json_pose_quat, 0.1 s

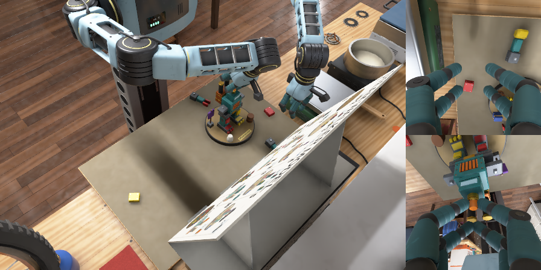R 399 30 1078, -49 9 -87, -23 -97 3, 8, tips 18 -12 130, 19 12 131, -19 6 128, -19 -6 128. L 553 171 986, 0 0 -100, 3 -100 0, 31, tips 19 24 131, 19 -24 131, -19 -23 131, -19 23 131. Base. Camera 853 -526 1796, -42 40 -81, 67 74 2
{"right": {"position": [0.399, 0.030, 1.078], "rotation": [0.017, -0.959, 0.114, 0.258], "gripper": 0.008, "thumb": [0.018, -0.012, 0.130], "index": [0.019, 0.012, 0.131], "middle": [-0.019, 0.006, 0.128], "ring": [-0.019, -0.006, 0.128]}, "left": {"position": [0.553, 0.171, 0.986], "rotation": [0.001, 1.000, 0.017, -0.001], "gripper": 0.031, "thumb": [0.019, 0.024, 0.131], "index": [0.019, -0.024, 0.131], "middle": [-0.019, -0.023, 0.131], "ring": [-0.019, 0.023, 0.131]}, "base": [0.000, 0.000, 0.000]}

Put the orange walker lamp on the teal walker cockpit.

{"right": {"position": [0.398, 0.031, 1.068], "rotation": [0.017, -0.959, 0.115, 0.257], "gripper": 0.000, "thumb": [0.018, -0.002, 0.126], "index": [0.019, -0.005, 0.122], "middle": [-0.019, -0.004, 0.123], "ring": [-0.019, 0.004, 0.123]}, "left": {"position": [0.553, 0.170, 0.986], "rotation": [0.000, 1.000, 0.017, -0.001], "index": [0.019, -0.023, 0.131]}}
